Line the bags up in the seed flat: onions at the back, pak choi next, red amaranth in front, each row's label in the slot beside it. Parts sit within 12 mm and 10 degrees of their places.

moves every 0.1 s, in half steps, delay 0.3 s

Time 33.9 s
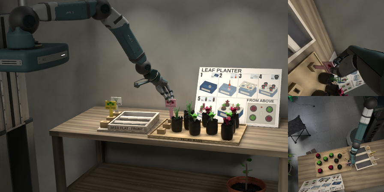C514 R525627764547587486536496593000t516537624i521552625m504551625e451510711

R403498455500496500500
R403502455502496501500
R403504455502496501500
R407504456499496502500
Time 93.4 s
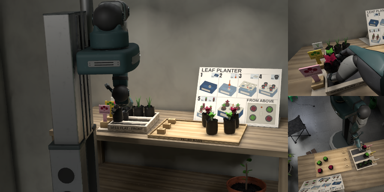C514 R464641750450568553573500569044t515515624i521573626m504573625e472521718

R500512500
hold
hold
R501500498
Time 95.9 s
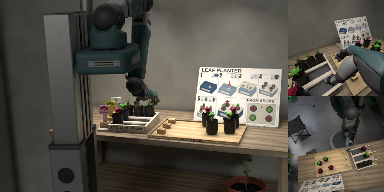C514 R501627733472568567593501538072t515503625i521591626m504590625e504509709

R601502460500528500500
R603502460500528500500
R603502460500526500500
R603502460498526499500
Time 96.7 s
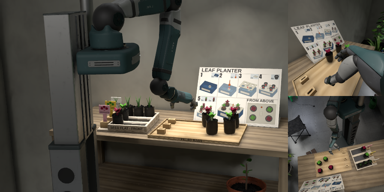C514 R545628717501568573600501498072t515503625i521591626m504590625e531508688

R574500471498516499500
R555500477498510499500
R536500483500508500500
R520500490
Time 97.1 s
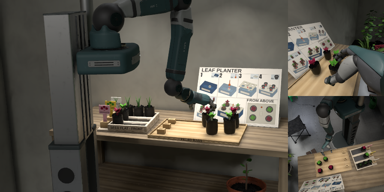C514 R565628710513568572598500483072t515503625i521591626m504590625e538507679

R510500495
hold
hold
hold
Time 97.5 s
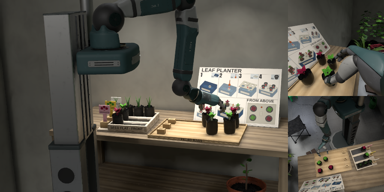C514 R572629707516568571598500478072t515503625i521591626m504590625e539507676

R502520507500498500500t500504500i500497500m500495501
R503542516
R505558523500496500500t500504500i500497500m500495500
R506564525500496500500t500504500i500497500m500495500
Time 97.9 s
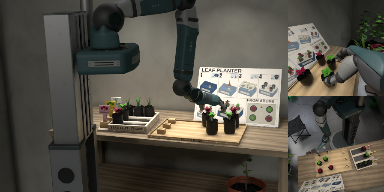C514 R572630708516568571598500478071t515504625i521590626m504589625e539509677

R504560525500496500500t500504500i500497500m500495500
R503550520500496500500t500504500i500497500m500495500
R502534511t500504500i500496500m500495500
R502518505t500504500m500494500
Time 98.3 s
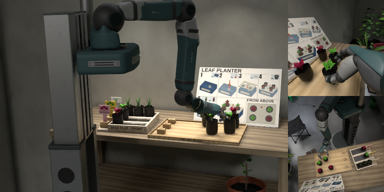C514 R573643713513568572598500481061t516509625i521586626m504582626e539521679

R501508503t499504500i500496500m500495500
Rt499499500i500496500m500494500
Ri500496500m500500499
Ri500495500
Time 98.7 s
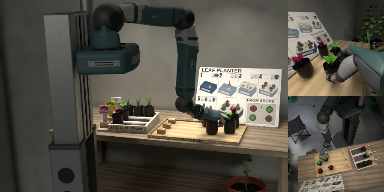C514 R574648715513568572598500482052t516512625i521582626m504577626e538526680

Ri500495500
Ri500494500
R500496500i501497500
R497488501t500505499i500497499m500499500
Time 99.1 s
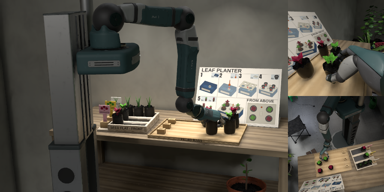C514 R574648715513568572598500482051t515511625i521576626m504577625e538527680

R492476504501498498500t501509499i500497499m500498500
R474470514501494498500
R453468526500488500500i500494499m500498500
R433470540500484500500m500497500
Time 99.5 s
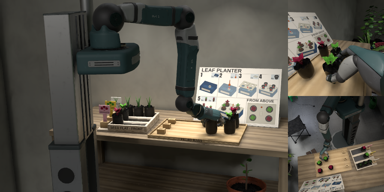C514 R573645716512568572599500483048t515513624i521575625m504576625e538524680

R419472548500480500500
R410478551500478500500t501507500
R409480553500478500500
R407484554499476502500
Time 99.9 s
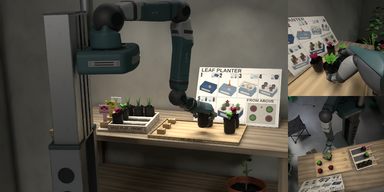C514 R560640723505568573600500494046t515513624i521574625m504575625e533518688

R406484556502476501500
R406486556502476501500
R407486554500476500500
R407486554500474500500
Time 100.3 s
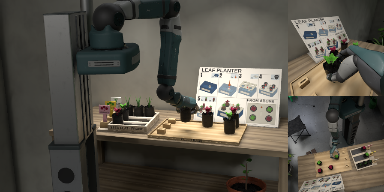C514 R540636734492568573599500511045t515514624i521574625m504574625e522515698

R407486554500474500500
R407486554499476502500
R405488553499476502500
R405490553502476501500
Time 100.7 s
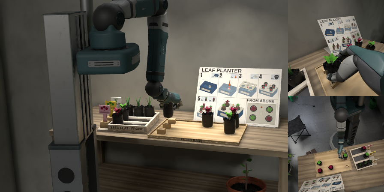C514 R521633745479569570596500529045t515514624i521573625m504574625e509512706

R405494553502476501500
R410498551500478500500
R417504547500480500500
R434512536500484500500t501507499i500494499m500497499
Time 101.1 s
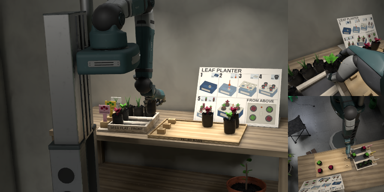C514 R500631757467568565589500545044t515515624i521573625m504574625e495510712

R455516524500490500500
R474516514500494500500
R488514504
hold
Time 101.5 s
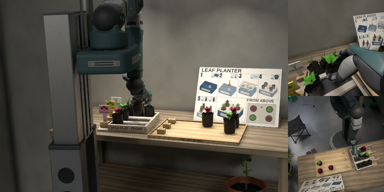C514 R486633765459569560583500556044t515515624i521573625m504573625e485512715

hold
R500500500
hold
R500502500
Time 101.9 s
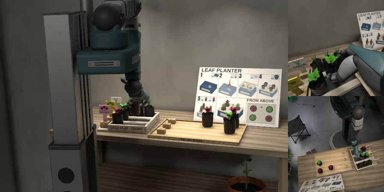C514 R485635765458568560582500557043t515515624i521573625m504573625e484513716

R495514502500500500500
R490530503500498500500
R493542502
R497544501
R500536500
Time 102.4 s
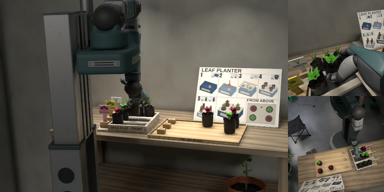C514 R484639766458568559582500558043t515515624i521573625m504573625e484517716

R501524498
R501512498
hold
hold
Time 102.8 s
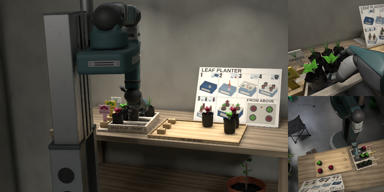C514 R483647766458568559582500558043t515515624i521573625m504573625e483525716

hold
R500500500t501503500i500497500m500499500
Rt501500500i500499500m500499500
Rt500498500i500502500m500502500
Rt500496500i500504500m500505500
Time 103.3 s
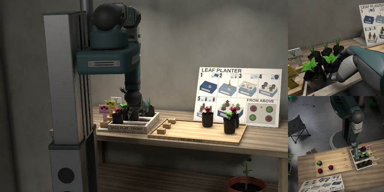C514 R484647766458568559582500558043t515515624i521573625m504573625e484525716

R501496498t500490500i500513500m500513500
R501490498t500487500i500517500m500515500
R502476494t500492500i500512500
R508462490500502500500t500498500m500506500
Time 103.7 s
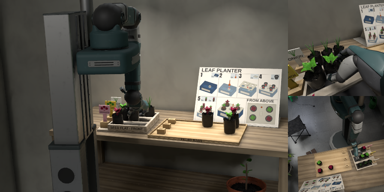C514 R484647766458568559582500558053t515510624i521578625m504579625e484525716

R526452480500506500500
R546448467500512500500
R564456457502516501500
R579466452502520501500
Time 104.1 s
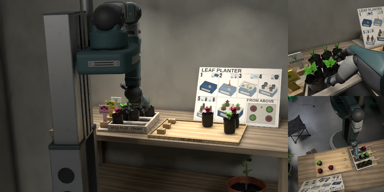C514 R486640764459569560583500556072t515503624i521590625m504590625e486518716

R586474450500522500500
R588480449500524500500
R590484449500524500500
R590488449500524500500
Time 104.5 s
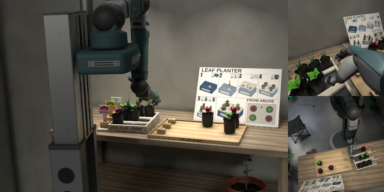C514 R502632754468568566590500544072t515503624i521590625m504590625e497510712

R591490447500524500500
R593490448500524500500
R595488449500524500500
R593490448500524500500
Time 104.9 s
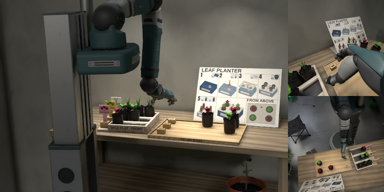C514 R521629743480568571596500527072t515503624i521590625m504590625e510508705

R593490446500524500500
R593490446500524500500
R593490448500524500500
R593490448498522499500
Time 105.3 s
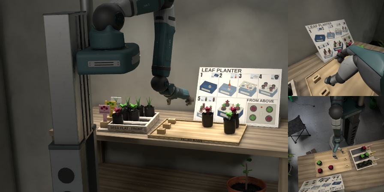C514 R541627732493568573600501509072t515503624i521590625m504590625e522505696

R593490448498522499500
R593492448501522498500
R595494449501522498500
R594498451500520500500
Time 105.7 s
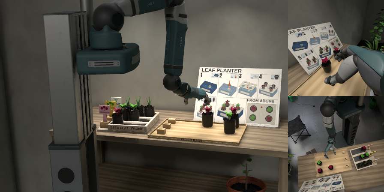C514 R561625722505568573600501492072t515503624i521590625m504590625e532503685

R590502456500518500500
R582508459498516499500
R566514470498512499500
R547518483
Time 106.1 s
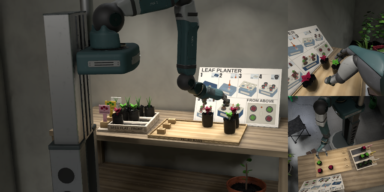C514 R581624712516568572597500477072t515503624i521590625m504590625e539503675

R526518492500504500500
R511514498
R503508499
hold
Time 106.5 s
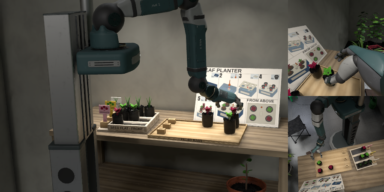C514 R592628708520568570596500472072t515503624i521590625m504590625e542507671

hold
R504520508500498500500t500506500i500495500m500495500
R504542518
R506560525500496500500t500506500i500495500m500495500
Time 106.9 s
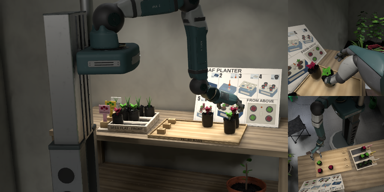C514 R592629708521568570596500471072t515503624i521590625m504590625e542508671

R508564526501496498500t500505500i500495500m500495500
R506560524501496498500t500505500i500495500m500495500
R504550518t500504500i500495500m500495500
R502534511500498500500t500504500i500495500m500495500
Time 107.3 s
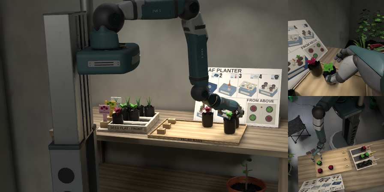C514 R594640713519568571597500474059t515510624i521584625m504585625e542520674

R502518505t500499500i500495500m500495500
R502506501i500495500m500495500
R500504500t500501500i500499500m500501500
R500502500t500507500i500499500m500501500
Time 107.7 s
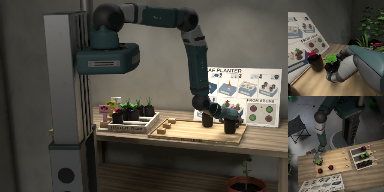C514 R594648716518568571597500476050t516513624i521578626m504578625e542528675

Rt500510500i500498500m500500499
Rt500508500m500499500
Ri500495499m500497500
R500498500t499506499i500494499
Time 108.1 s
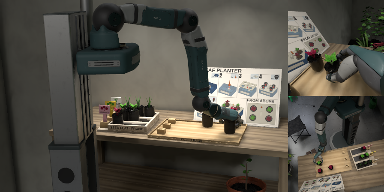C514 R594648716518568571597500476049t516514625i521578626m504578625e542529675

R500486500i499493499m500496500
R497472501t500507499i499494499
R490454505500498500500
R477442511500496500500
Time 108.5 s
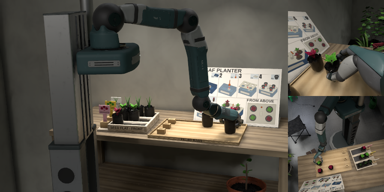C514 R594647716518568571597500476047t515515624i521577625m504577625e542527675

R455438520500492500500
R434444532500488500500
R418456541500484500500
R410470544500482500500
